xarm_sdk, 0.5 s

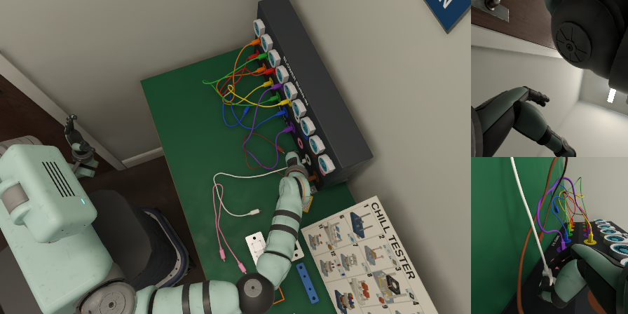R 742 -174 850, 60 -14 -79, 24 97 1, 4, tips 15 27 91, 15 48 92, 6 38 52. L 238 229 1001, 48 -50 72, -5 -83 -55, 81, tips 13 10 103, 18 -89 104, 3 -90 105. Base. Camera 382 -311 1875, 18 25 -95, 81 -59 0
right.set_servo_cartesian([741.7, -173.9, 849.7, 179.3, 38.1, 165.4])
right.set_gripper_position(41)
right.move_thumb(14.9, 26.6, 90.5)
right.move_index(15.4, 47.8, 92.0)
right.move_middle(5.5, 38.4, 51.9)
left.set_servo_cartesian([237.8, 228.7, 1001.4, -37.4, -24.9, -165.4])
left.set_gripper_position(850)
left.move_thumb(12.8, 10.3, 103.3)
left.move_index(17.8, -89.1, 104.2)
left.move_middle(3.4, -89.6, 105.2)
base.move(0.0, 0.0, 0.0)

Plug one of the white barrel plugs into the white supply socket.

right.set_servo_cartesian([757.2, -181.6, 849.4, 179.5, 38.4, 165.2])
right.set_gripper_position(0)
right.move_thumb(16.6, 43.6, 81.2)
right.move_index(18.9, 31.8, 80.9)
right.move_middle(5.5, 37.4, 52.9)
left.set_servo_cartesian([237.8, 229.1, 1001.2, -37.3, -25.0, -165.4])
left.move_thumb(12.7, 10.3, 103.3)
left.move_index(17.8, -89.0, 104.3)
left.move_middle(3.4, -89.5, 105.3)
base.move(0.1, 0.0, 0.0)
